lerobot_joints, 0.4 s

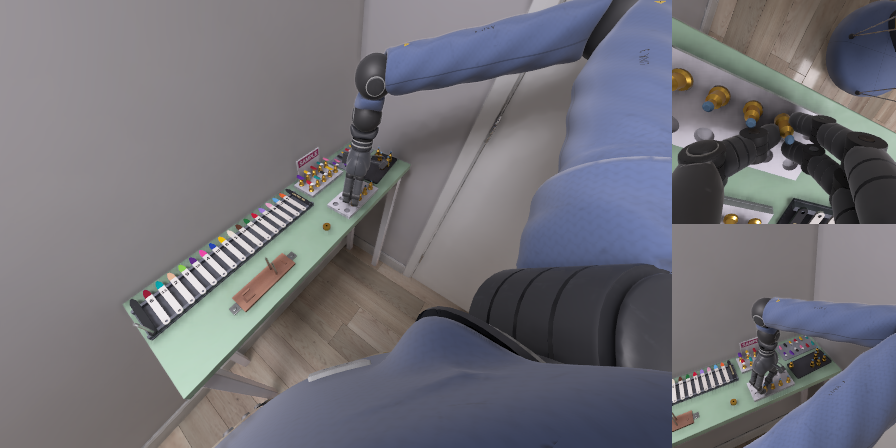R joints 119 57 -124 122 -69 15 12, 610 -322 42, -7 14 -99, -76 63 15, 3, tips 0 -14 176, 15 14 179, -15 8 177. Torso joints 600. Base. Camera 125 -39 571, 58 -27 -77, -42 -91 0
{"j1.pos": 118.7, "j2.pos": 57.4, "j3.pos": -123.5, "j4.pos": 122.4, "j5.pos": -69.5, "j6.pos": 15.3, "j7.pos": 12.4, "grip.pos": 2, "thumb_x.pos": 0.0, "thumb_y.pos": -14.1, "thumb_z.pos": 176.3, "index_x.pos": 15.2, "index_y.pos": 14.2, "index_z.pos": 178.6, "middle_x.pos": -15.2, "middle_y.pos": 8.1, "middle_z.pos": 177.3, "t1.pos": 600.3, "forward.pos": 0.0, "left.pos": 0.0, "turn_left.pos": 0.0}

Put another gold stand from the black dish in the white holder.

{"j1.pos": 118.6, "j2.pos": 58.0, "j3.pos": -124.2, "j4.pos": 121.5, "j5.pos": -68.1, "j6.pos": 16.9, "j7.pos": 11.1, "grip.pos": 0, "thumb_x.pos": 0.0, "thumb_y.pos": -11.6, "thumb_z.pos": 175.6, "index_x.pos": 15.2, "index_y.pos": 9.7, "index_z.pos": 177.3, "middle_x.pos": -15.2, "middle_y.pos": 8.0, "middle_z.pos": 177.3, "t1.pos": 601.2, "forward.pos": 0.0, "left.pos": 0.0, "turn_left.pos": 0.0}
